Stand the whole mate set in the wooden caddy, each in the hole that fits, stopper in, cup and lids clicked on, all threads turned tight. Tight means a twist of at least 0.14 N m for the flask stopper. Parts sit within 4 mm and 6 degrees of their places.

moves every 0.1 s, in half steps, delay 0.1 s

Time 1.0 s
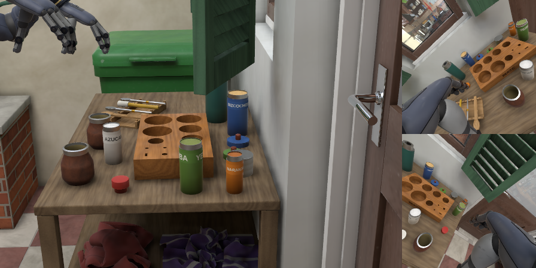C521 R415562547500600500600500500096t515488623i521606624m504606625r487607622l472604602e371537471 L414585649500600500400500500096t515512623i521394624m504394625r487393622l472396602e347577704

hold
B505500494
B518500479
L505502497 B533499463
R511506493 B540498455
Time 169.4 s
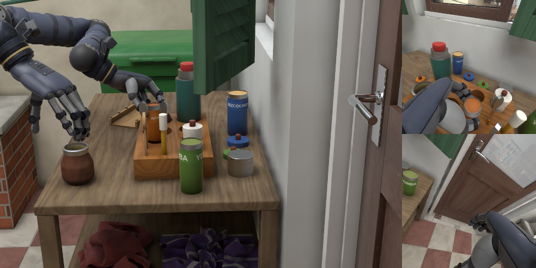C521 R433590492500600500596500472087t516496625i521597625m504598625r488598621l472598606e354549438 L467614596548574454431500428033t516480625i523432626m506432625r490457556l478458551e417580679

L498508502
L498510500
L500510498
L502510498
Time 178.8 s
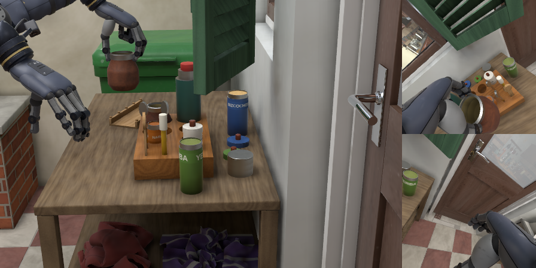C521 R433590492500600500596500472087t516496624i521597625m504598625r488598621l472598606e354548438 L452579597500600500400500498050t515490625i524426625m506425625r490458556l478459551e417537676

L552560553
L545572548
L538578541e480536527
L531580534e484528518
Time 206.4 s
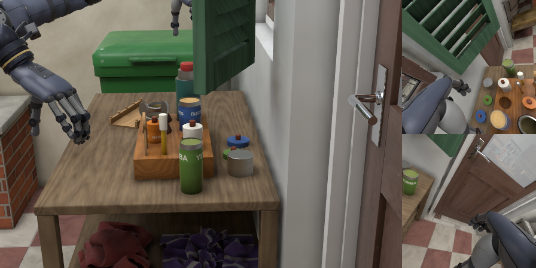C521 R433592492500600500596500472087t516496625i521597625m504598625r488598621l472598606e354551438 L490569617500600500428500569078t515500625i523407626m506407626r490460566l479461559e415547681

R500552500e500548500 L500552500e498548502
R500548500e500546500 L500548500e500546500
R500544500e500544500 L500544500e500544500
R500542500e500542500 L500542500e500544500
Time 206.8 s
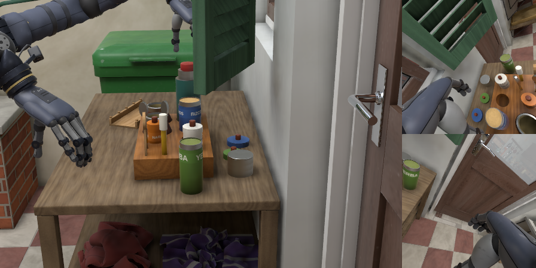C521 R433603492500600500596500472087t516496625i521597625m504598625r488598621l472598606e354561438 L490581617500600500428500569078t515500625i523407626m506407626r490460566l479461559e415557682

R500540500e500542500 L500540500e500542500
R500532500e500538500 L500534500e502538498
R498518500e500528502 L500520500e502528498
hold
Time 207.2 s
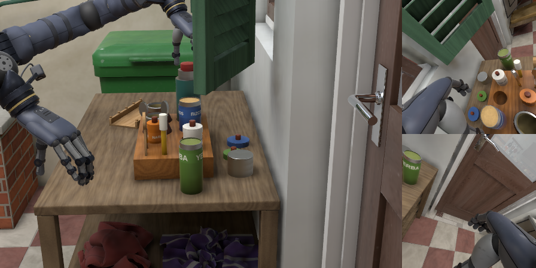C521 R433612492500600500596500472087t516496625i521597625m504598625r488598621l472598606e354570438 L490590617500600500428500569078t515500625i523407626m506407626r490460566l479461559e415567681

R500500500 L498498500
hold
hold
hold
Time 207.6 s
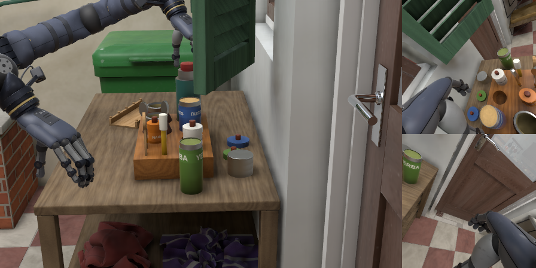C521 R433613492500600500596500472087t516496624i521597625m504598625r488598621l472598606e354572438 L490590618500600500428500569078t515500625i523407626m506407626r490460566l479461559e415568681

L516512496500482500500t500506500i500494500m500494500
L531524492500462500500
L541532490500448500500
L547534491500442500500
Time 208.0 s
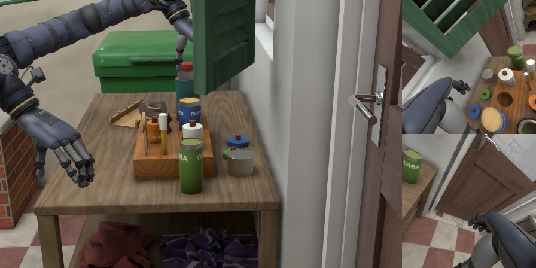C521 R433613492500600500596500472087t516496625i521597625m504598625r488598621l472598606e354572438 L495594616500600500416500554089t515505625i523401626m506401626r490460566l479461559e416568680

L550534493500438500500
L550534497500434500500e527486462
L549534503500434500500e530484455
L549534507502434498500e532490451
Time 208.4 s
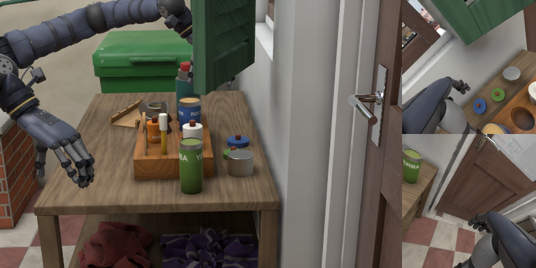C521 R433613492500600500596500472087t516496625i521597625m504598625r488598621l472598606e354572438 L506601616499600499400499509090t515506625i523401626m506401626r490460566l479461559e422566673

L548544511502436500500e533498447
L547558516502438500500
L543576520502440500500
L539590521500444500500
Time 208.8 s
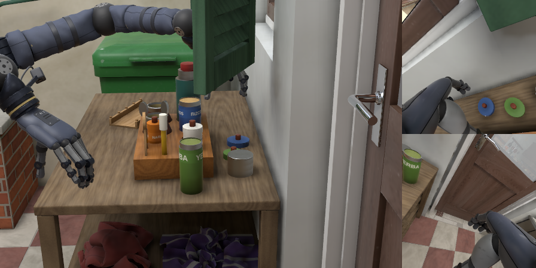C521 R433613492500600500596500472087t516496625i521597625m504598625r488598621l472598606e354572438 L516612618499600500408499462090t515506625i523401626m506401626r490460566l479461559e429566662

L533592522500450498500
L527588520502458498500e526536452
L518570516502470500500e519526459
L511550509500482500500
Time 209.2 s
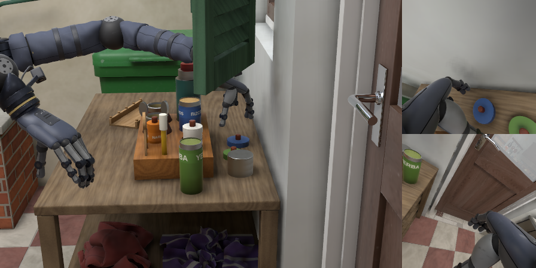C521 R433613492500600500596500472087t516496624i521597625m504598625r488598621l472598606e354572438 L523632623499600500427500432090t515506625i523401626m506401626r490460566l479461559e436574650

L505526505
L500508502500498500500
hold
hold
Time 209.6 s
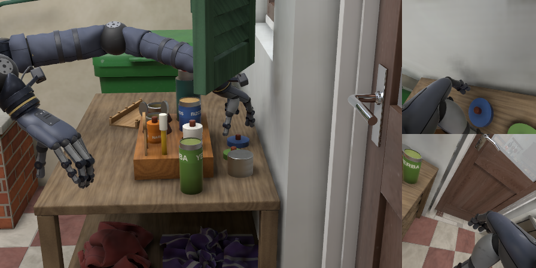C521 R433613492500600500596500472087t516496625i521597625m504598625r488598621l472598606e354572438 L524637624499600500431499428090t515506625i523401626m506401626r490460566l479461559e437577647

L500508498t500496500i500503500m500503500
L502516498m500504500
L502522498t500496500i500503500
L500524500t500496500i500503500m500504500
L500524500t499496500m500504500
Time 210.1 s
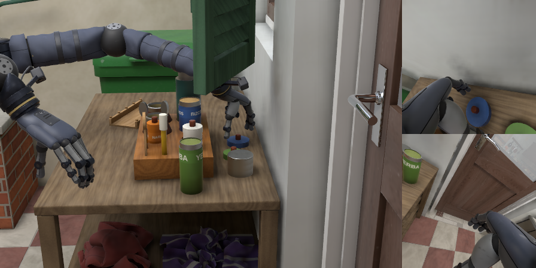C521 R433613492500600500596500472087t516496625i521597625m504598625r488598621l472598606e354572438 L524640624499600500431499428083t515502625i523404626m506404626r490460566l479461559e438578646

L500522500t499496500i500503500m500504500
L498522500t500497500i500503500m500505500
L498518500t500497500m500504500
L500510500t500497500i500503500m500505500
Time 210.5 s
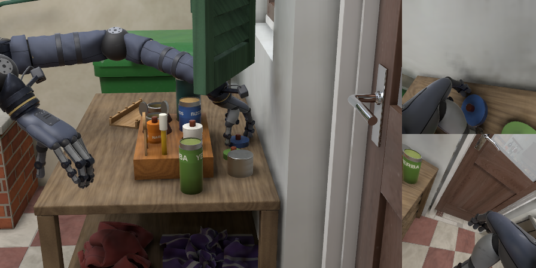C521 R433613492500600500596500472087t516496625i521597625m504598625r488598621l472598606e354572438 L524645624499600500431499428074t515497625i523408626m506409626r490460566l479461559e438581646

Lt500497500m500505500
Lt500497500i500503500m500505500
Lt500497500i500503500m500505500
Lt500497500m500505500
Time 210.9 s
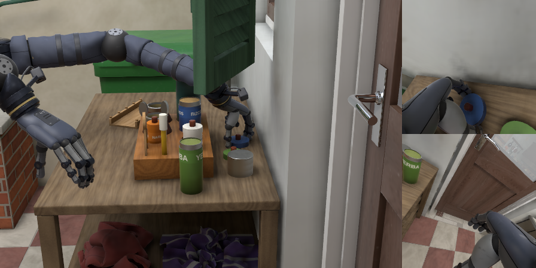C521 R433613492500600500596500472087t516496625i521597625m504598625r488598621l472598606e354572438 L524646624499600500431499428066t515494625i523411626m506415626r490460566l479461559e438582646

Lt500497500i500503500m500501500
Lt500502500
Li500503500
Li500503500
hold
Li501504500
hold
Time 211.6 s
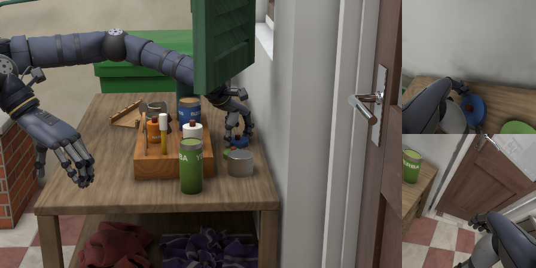C521 R433613492500600500596500472087t516496625i521597625m504598625r488598621l472598606e354572438 L524646624499600500431499428063t515495625i523417626m506417626r490460566l479461559e438582646

Li500504500
Lt500495500i499501499m500503499
Lt501483499i499506499m500508498r500499498l500500498
Lt502472497i499511498m500513497r500500497
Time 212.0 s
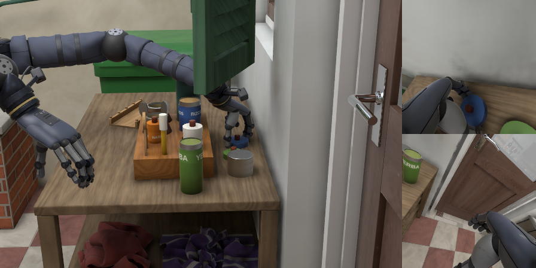C521 R433613492500600500596500472087t516496625i521597625m504598625r488598621l472598606e354572438 L524646624499600500431499428061t515494625i523419625m506418625r490460566l479461559e438582646

Lt502471496i499514498m500513497r500500497l501500497
Lt502470496i499517498m500516497r500500497
Lr500500497l501499498
Lr500500497l500500498
Lt501469495r500500497l500500498
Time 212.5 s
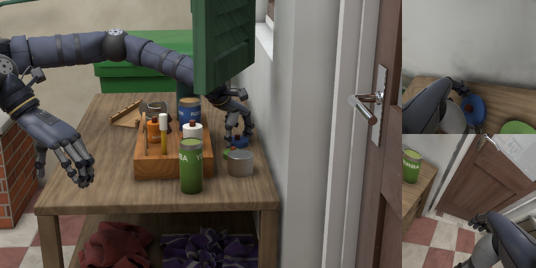C521 R433613492500600500596500472087t516496625i521597625m504598625r488598621l472598606e354572438 L524646624499600500431499428057t515492625i524420625m506420625r490460561l479460556e438582646

L500498500
L500486500r500499497l500499498
L500472500
L498462500
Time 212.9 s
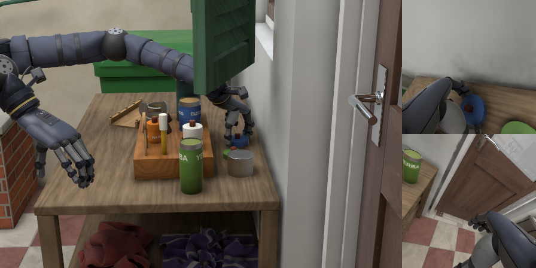C521 R433613492500600500596500472087t516496625i521597625m504598625r488598621l472598606e354572438 L524644623499600500431499428057t514492625i524420625m506420625r491459558l479460553e438580646

L496454499500504500500r499499499l500499498
L491442493500514500500
L484428488500524500500e486458530
L475416483500534500500t503470495r500498499e478452541
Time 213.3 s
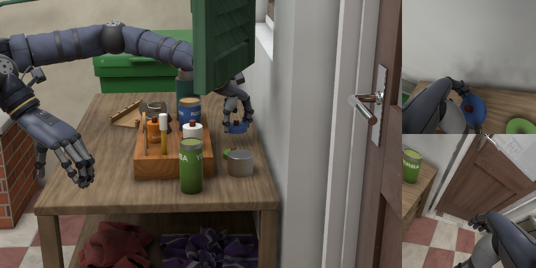C521 R433613492500600500596500472087t516496625i521597625m504598625r488598621l472598606e354572438 L523633622499600500426499433057t514492625i524420625m506420625r490459557l478459551e437577649

L469410480500542500500e471458551
L465412481500548500500e469468553
L463420481500554500500e469474551
L459436483498556500500e469484551
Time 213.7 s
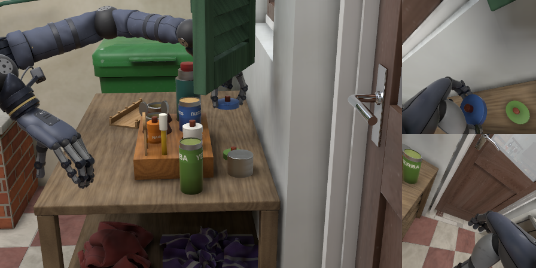C521 R433613492500600500596500472087t516496625i521597625m504598625r488598621l472598606e354572438 L516614618500600500408500461057t515492624i524420625m506420625r490457556l478459551e431568659

L456452486498558500500e469494551
L456472492500558502500e468504549
L455486494500558502500e468510547
L455494498498560500500
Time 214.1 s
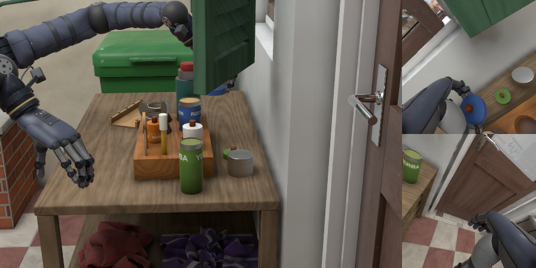C521 R433613492500600500596500472087t516496625i521597625m504598625r488598621l472598606e354572438 L506605616500600501400500504057t515492624i524420625m506420625r490457556l478459551e424566670

L454496502498560500500
L452502507500558500500
L455504508500556500500
L461508509498548502500
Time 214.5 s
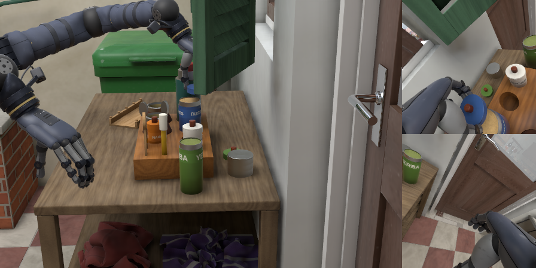C521 R433613492500600500596500472087t516496625i521597625m504598625r488598621l472598606e354572438 L496605616501600500412500548057t515492624i524420625m506420625r490457556l478459551e417570680

L469514508498540502500
L481522507500526502500
L490524503500512500500
L496516501
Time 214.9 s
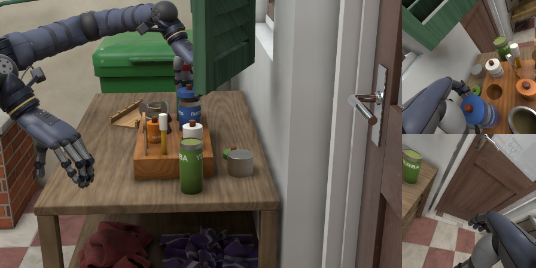C521 R433613492500600500596500472087t516496624i521597625m504598625r488598621l472598606e354572438 L490608618500600500427500568057t515492624i524420625m506420625r490457556l478459551e413574684

hold
L500500500
hold
Lt502464493i498518497m499518495
L502500500t503457490i498522496m499521494
L504502497502500502500t503456489m499522493
L504506497m500522493e503492495
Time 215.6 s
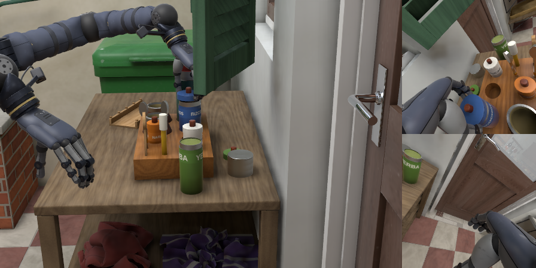C521 R433613492500600500596500472087t516496624i521597625m504598625r488598621l472598606e354572438 L490610618500600500427500569057t515492624i524420625m506420625r490457556l478459551e413575685

L502508498
L500508500
L498510500
L498510502
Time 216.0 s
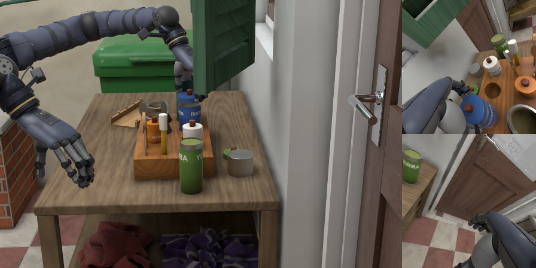C521 R433613492500600500596500472087t516496625i521597625m504598625r488598621l472598606e354572438 L491611617499600501427499569057t515492624i525420625m506420625r490457556l478459551e413574684

L500510500
L500510500
L500510500
L500512500
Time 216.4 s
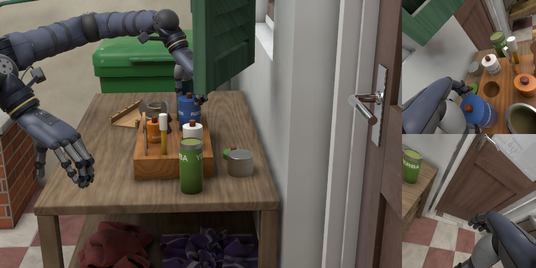C521 R433613492500600500596500472087t516496625i521597625m504598625r488598621l472598606e354572438 L491613617499600501427499569057t515492624i525420625m506420625r490457556l478459551e413575684

L500516500
L500520502
L500522502
L500522502
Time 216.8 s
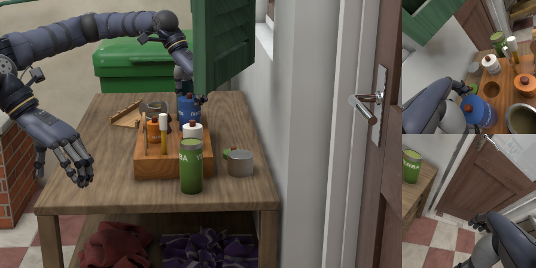C521 R432613492500600500596500472087t516496625i521597625m504598625r488598621l472598606e354572438 L491614617500600500427500569057t515492624i525421625m506420625r490457556l478459551e413575684

hold
hold
L500512502t502477498i498511499m500511498
L500504502t499500500i500500501m500501500
L500502502t500502500i500499500m500499500
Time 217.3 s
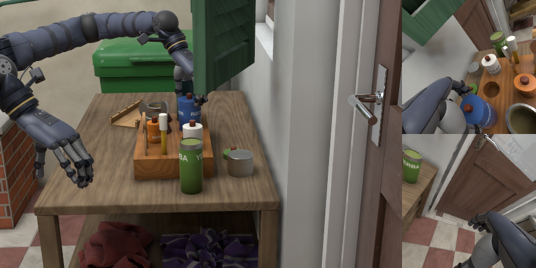C521 R432613492500600500596500472087t516496624i521597625m504598625r488598621l472598606e354572438 L491614617500600500427500569057t515492624i524420626m506420625r490457556l478459551e413575684

Lt500502500i500497500m500498500
Lt500503500i500497500m500497500
Lt500505500i500492500m500492500r500501502l500501501
Lt500509500i500488500m500486500r500503503l500502505
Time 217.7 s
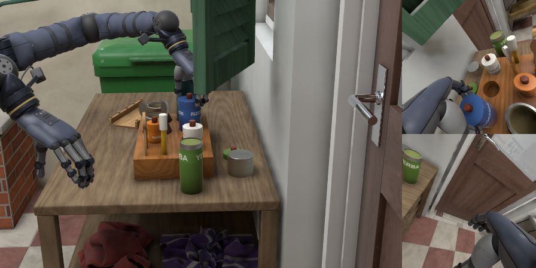C521 R433613492500600500596500472087t516496625i521597625m504598625r488598621l472598606e354572438 L491614617499600501427499569065t515496624i524417626m506417625r490457556l478459551e413575684

Lt500506500m500489500r500501505l500501504
Lt500502500m500495500r500501503
Lr500500502l501501504
L500498500t500498500i499500499r500501506l501501505
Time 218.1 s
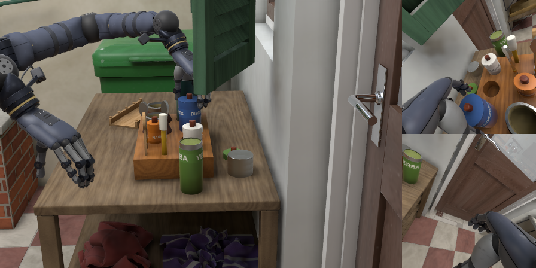C521 R433613492500600500596500472087t516496625i521597625m504598625r488598621l472598606e354572438 L491614617499600501427499569083t515503624i524406626m506405625r490459561l478460555e413575684

L500484498t500493501i499502500m500504500r500501505l501501503
L499468492t500499500i499500500m500501500l500500502
L500452474500498498500
L502444453500494500500i500499500m500498500
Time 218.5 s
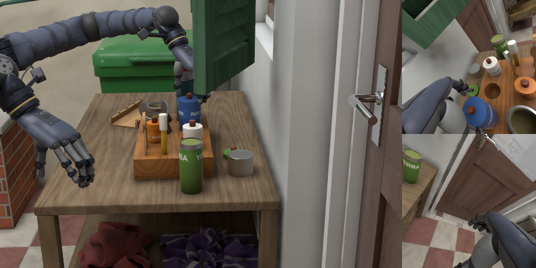C521 R433613492500600500596500472087t516496624i521597625m504598625r488598621l472598606e354572438 L491610616499600501427499569078t515499625i523406626m506407625r490460566l479461559e414574684

L502446425500492500500e532462457
L500454401500490500500e539458444
L500462385500488500500e545462431
L503472378500486500500e544460421
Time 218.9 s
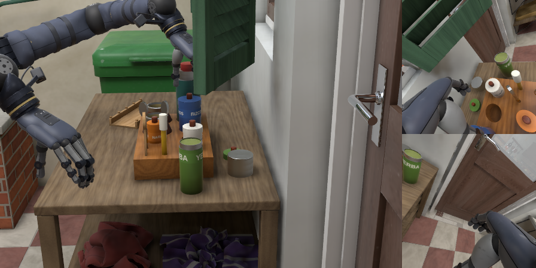C521 R433613492500600500596500472087t516496625i521597625m504598625r488598621l472598606e354572438 L491599598499600501423499564080t515501625i523406626m506406625r490460566l478461560e420567675

L503486378500486500500
L501498379500486498500
L502518383498486498500
L501538391498488500500e530494413
